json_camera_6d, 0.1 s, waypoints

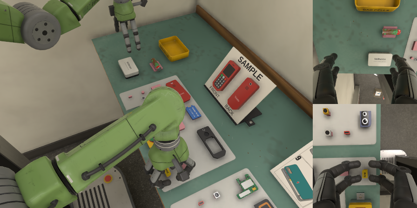R 39 196 583, 10 75 65, -91 33 -24, 15, tips 18 -16 131, 18 15 131, -18 16 131, -18 -16 131. L -114 -261 843, 1 62 79, 41 71 -57, 126, tips 18 74 147, 18 -74 147, -18 -74 147, -18 74 147. Base. Camera 605, -1 -62 -79
{"right": {"position": [0.039, 0.196, 0.583], "rotation": [0.399, 0.571, -0.717, -0.912, 0.331, -0.244], "gripper": 0.015, "thumb": [0.018, -0.016, 0.131], "index": [0.018, 0.015, 0.131], "middle": [-0.018, 0.016, 0.131], "ring": [-0.018, -0.016, 0.131]}, "left": {"position": [-0.114, -0.261, 0.843], "rotation": [0.914, -0.326, 0.242, 0.406, 0.714, -0.570], "gripper": 0.126, "thumb": [0.018, 0.074, 0.147], "index": [0.018, -0.074, 0.147], "middle": [-0.018, -0.074, 0.147], "ring": [-0.018, 0.074, 0.147]}, "base": [0.000, 0.000, 0.000]}

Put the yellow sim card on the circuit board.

{"right": {"position": [0.039, 0.203, 0.591], "rotation": [0.400, 0.579, -0.710, -0.912, 0.330, -0.245], "gripper": 0.015, "thumb": [0.018, -0.016, 0.131], "index": [0.018, 0.016, 0.131], "middle": [-0.018, 0.016, 0.131], "ring": [-0.018, -0.016, 0.131]}, "left": {"position": [-0.115, -0.262, 0.843], "rotation": [0.914, -0.326, 0.242, 0.406, 0.714, -0.570], "gripper": 0.126, "thumb": [0.018, 0.074, 0.147], "index": [0.018, -0.074, 0.147], "middle": [-0.018, -0.074, 0.147], "ring": [-0.018, 0.074, 0.147]}, "base": [0.000, 0.000, 0.000]}
